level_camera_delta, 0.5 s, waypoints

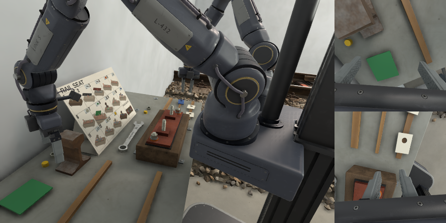R 134 335 1040, -1 100 0, 99 1 10, 33. L -310 361 474, 0 100 0, 70 0 -71, 108. Base. Camera 514, 3 42 91, 100 -8 0

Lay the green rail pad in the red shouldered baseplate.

R520501551501404500500 L427572453499451501500
